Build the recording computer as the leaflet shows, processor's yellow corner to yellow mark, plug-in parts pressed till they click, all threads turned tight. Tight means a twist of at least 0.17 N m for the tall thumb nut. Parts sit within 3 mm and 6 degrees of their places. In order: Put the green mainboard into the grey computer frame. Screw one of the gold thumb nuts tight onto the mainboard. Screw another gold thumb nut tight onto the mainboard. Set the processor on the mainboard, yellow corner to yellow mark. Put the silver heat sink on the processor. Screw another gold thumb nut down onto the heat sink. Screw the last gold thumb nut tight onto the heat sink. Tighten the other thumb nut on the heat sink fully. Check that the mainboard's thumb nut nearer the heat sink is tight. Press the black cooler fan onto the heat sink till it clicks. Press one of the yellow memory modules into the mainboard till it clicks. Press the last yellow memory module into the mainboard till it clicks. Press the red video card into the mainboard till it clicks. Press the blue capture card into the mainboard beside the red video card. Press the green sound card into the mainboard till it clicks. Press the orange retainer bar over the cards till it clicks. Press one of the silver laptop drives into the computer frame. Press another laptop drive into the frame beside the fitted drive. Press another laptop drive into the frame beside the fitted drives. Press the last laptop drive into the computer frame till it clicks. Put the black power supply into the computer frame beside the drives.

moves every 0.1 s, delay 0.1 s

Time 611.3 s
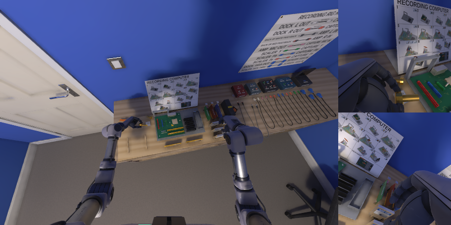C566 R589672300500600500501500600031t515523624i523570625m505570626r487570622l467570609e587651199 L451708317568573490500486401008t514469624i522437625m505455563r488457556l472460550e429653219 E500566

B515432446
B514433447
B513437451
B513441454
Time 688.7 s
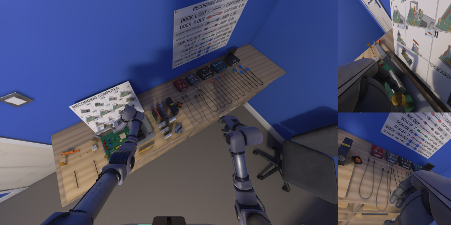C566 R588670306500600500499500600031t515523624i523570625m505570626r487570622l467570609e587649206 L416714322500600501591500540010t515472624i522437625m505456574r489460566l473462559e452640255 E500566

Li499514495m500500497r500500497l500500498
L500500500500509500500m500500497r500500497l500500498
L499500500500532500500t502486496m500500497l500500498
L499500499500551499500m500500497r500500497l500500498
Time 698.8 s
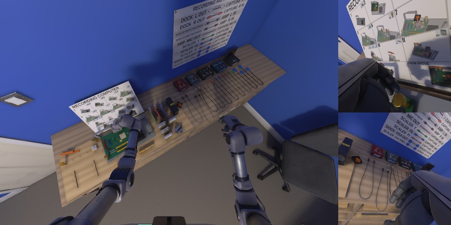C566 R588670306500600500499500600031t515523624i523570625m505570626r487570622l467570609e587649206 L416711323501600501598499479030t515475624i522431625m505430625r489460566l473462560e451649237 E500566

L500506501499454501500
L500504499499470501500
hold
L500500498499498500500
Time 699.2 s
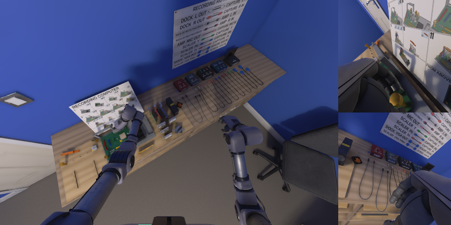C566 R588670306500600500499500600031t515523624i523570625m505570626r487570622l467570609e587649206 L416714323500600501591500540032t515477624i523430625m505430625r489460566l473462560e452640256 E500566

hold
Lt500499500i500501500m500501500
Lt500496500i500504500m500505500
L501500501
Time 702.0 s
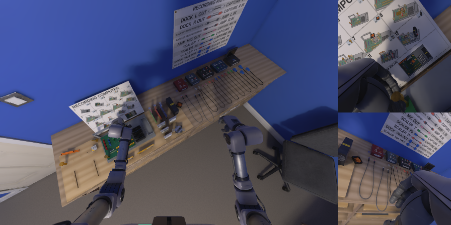C566 R588670306500600500499500600031t515523624i523570625m505570626r487570622l467570609e588649206 L416714322500600500546500411014t520468623i522437625m505440624r488457555l472460551e441652222 E500566

Lt496464482
hold
hold
hold
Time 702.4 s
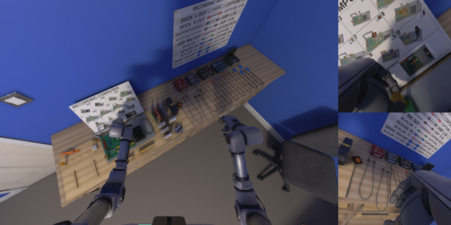C566 R588670306500600500499500600031t515523624i523570625m505570626r487570622l467570609e588649206 L416714322500600500551500414015t518468623i522437625m505439625r488457555l472460551e442652222 E500566

Lt497481493i499511497m500509496
Lt501500500i500501500m500501500
Lt500501500i500499500m500499500
hold
Lt499500500i500499500m500499500
Lm500499500
Lt499504500i500495500m500495500r500500501
Lt498505500i501494500m500493500r500502505l500501504
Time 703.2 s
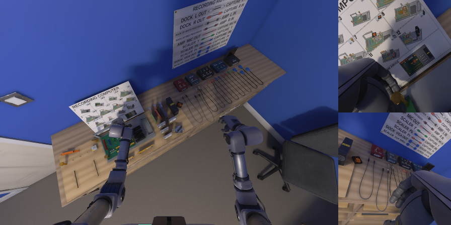C566 R588670306500600500499500600031t515523624i523570625m505570626r487570622l467570609e588649206 L416714322500600500550500414020t518471624i522434625m505437625r488457555l472460551e442652222 E500566

Lt497505500i500496500r500503506
Lt498502500i500499500m500498500r500502507l500501504
L500500501500496500500t499500500i500502500r500501505l500501504
L500500501500487500500r500500504l500501504
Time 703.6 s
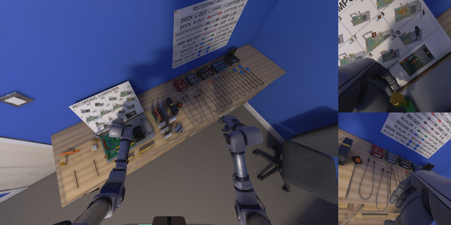C566 R588670306500600500499500600031t515523624i523570625m505570626r487570622l467570609e588649206 L416714322500600500550500414031t516476624i523429625m505431625r489460562l472461555e442652222 E500566

L500500501500486500500t499497500i500503500m500503500l500501504
L501500500500492500500t499496500i499505500m500505500l500501502
L500500500i499505500r500500501
Lt500497500i499506500m500505500
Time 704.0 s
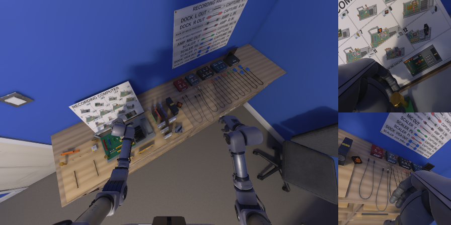C566 R588670306500600500499500600031t515523624i523570625m505570626r487570622l467570609e587649206 L416714323500600500563500422025t515474624i522433626m505433625r489460566l473462559e444652224 E500566

L500500500500501500500t500497500i499506500m500505500
L500500500t500501500i500501499m500505500
L500500500500505500500t501494499i500505499m500503499
L500500500500511500500t503476492i499513495m500510495r500500497l500500498
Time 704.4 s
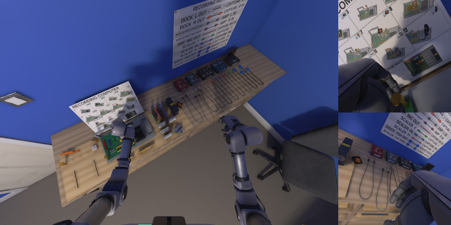C566 R588670306500600500499500600031t515523624i523570625m505570626r487570622l467570609e588649206 L416714323500600500562500422020t515473624i522437626m505438626r489460566l473462559e444652224 E500566

L500500499500516500500t505463483i498520492m500516491
L500500500500519500500t503470488i499517494m500513494r500500497l500500497
L500500500500520500500t502471488m500513494r500500497
L500500500500520499500t501467485i498520492m500514493r500500497l500500498
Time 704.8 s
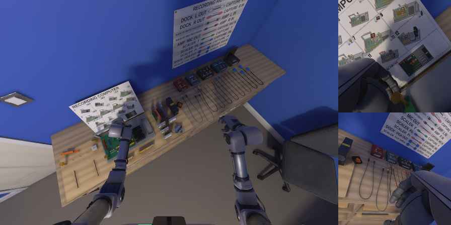C566 R588670306500600500499500600031t515523624i523570625m505570626r487570622l467570609e588649206 L416714323500600500545500411015t517470624i522438625m505440624r489460563l473462557e440652222 E500566

L501500501500520499500t500464482i498523490m500516491r500500497l500500498
L501500501500520500500t500461480i498524490m500517491r500500497l500500498
L501500501500516500500m500516491l500499498
Lt498461480i498525489m500515492r500499497l500499498
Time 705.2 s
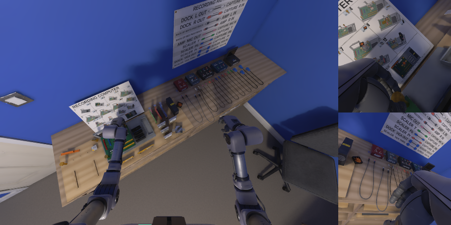C566 R588670306500600500499500600031t515523624i523570625m505570626r487570622l467570609e588649206 L415714323500600500518500402014t520469624i522437626m505442624r489460559l473462555e435652221 E500566

L502500500500503499500l500499498
hold
Lt496462480r500499499l500499498
L502500501
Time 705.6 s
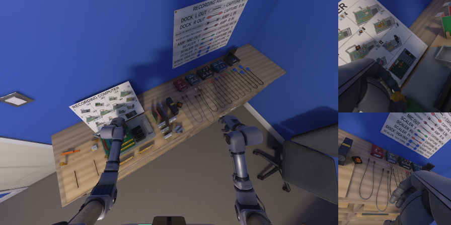C566 R588670306500600500499500600031t515523624i523570625m505570626r487570622l467570609e588649206 L415714323500600500511500401014t521469623i522437626m505442624r488459556l472461552e433651220 E500566

L501500500500500500500
Lt495462480r500499500l500499500
hold
hold
L500500500500500500500t494462480
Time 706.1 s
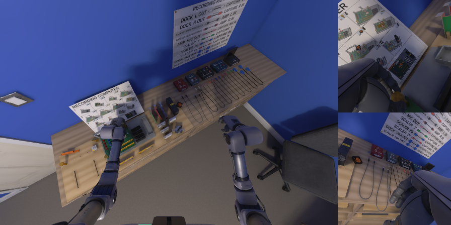C566 R588670306500600500499500600031t515523624i523570625m505570626r487570622l467570609e588649206 L415714323500600500511500401014t520469623i522437626m505442624r488457556l472460551e433651220 E500566

hold
hold
hold
Lt510470485i498526488
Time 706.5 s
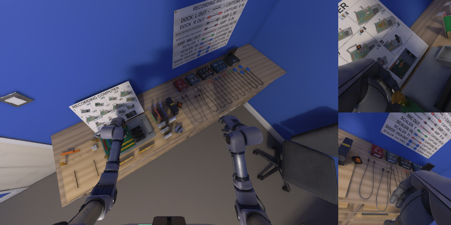C566 R588670306500600500499500600031t515523624i523570625m505570626r487570622l467570609e588649206 L415714323500600501512501401008t505463621i522437626m505443623r488457556l472460551e433652220 E500566

Lt515479490i498524490m500517491
Lt513484492m500518491
Lt513483491
Lt511488494i498519492m500516492
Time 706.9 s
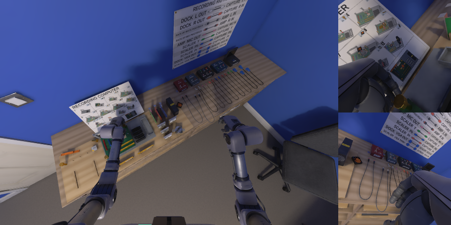C566 R588670307500600500499500600031t515523624i523570625m505570626r487570622l467570609e588649206 L415713324499600501511501401000t506447615i521444625m505443624r488457556l472460551e433651221 E500566

Lt508503501i500506497m500504498r500501504l500502503
Lt504522506i501491500m500490501r500501505l500501505
Lt508531507i501486500m500485502r500503507l501502507
Lt509535509i501486501r500502507l500501506
Lt510535508i501492500m500494501
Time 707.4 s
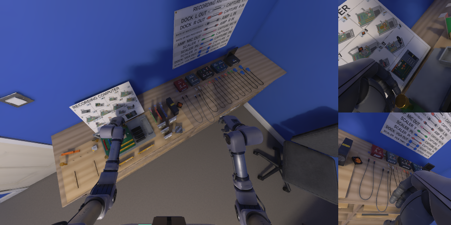C566 R588670307500600500499500600031t515523624i523570625m505570626r487570622l467570609e588649206 L414713324499600501511501401000t508450615i522439625m505438625r488459560l473461555e433651221 E500566

Lt511529506i500498500
Lt504510502i500501500
Lt498494500m500501499
Lt497489499
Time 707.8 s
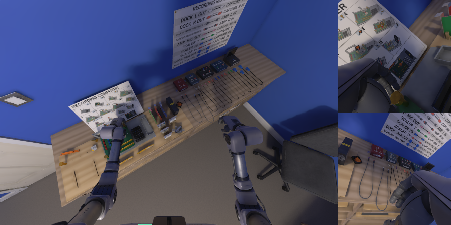C566 R588670306500600500499500600031t515523624i523570625m505570626r487570622l467570609e587649206 L415714323500600500511500401046t519490625i523429625m505428627r489460566l473462560e433651220 E500566

L501496500t497490500m500501499
L501489501500501500500t499495500
L501480500
L500470500
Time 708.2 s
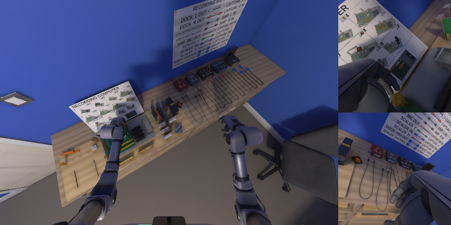C566 R588670306500600500499500600031t515523624i523570625m505570626r487570622l467570609e588649206 L416712323500600500511500401033t515478624i523430625m505429625r489460566l473462560e433651220 E500566

L500465500
L500465501
L500472500
L500479500
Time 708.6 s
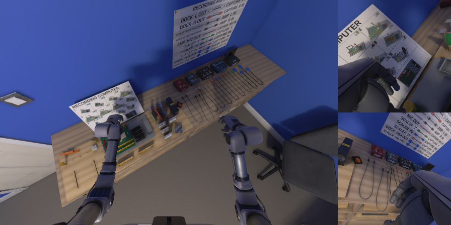C566 R588670306500600500499500600031t515523624i523570625m505570626r487570622l467570609e588649206 L416699323500600501510501401032t515477624i523430625m505429625r489460566l473462560e430651218 E500566

L500488500
hold
hold
hold
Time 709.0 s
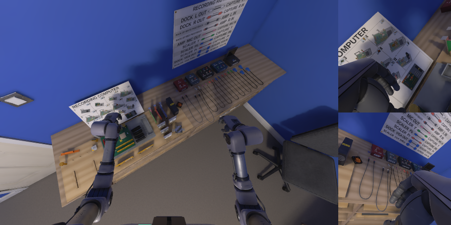C566 R588670306500600500499500600031t515523624i523570625m505570626r487570622l467570609e588649206 L416693323500600500510500401032t515477624i523430625m505429625r489460566l473462560e429651218 E500566

Lt500501500i500498500m500501500
Lt500508502i501490502m500509494
Lt500520502i502478502m500519479
Lt500529499i503472499m500525461
Lt500526497i502477497m500516460
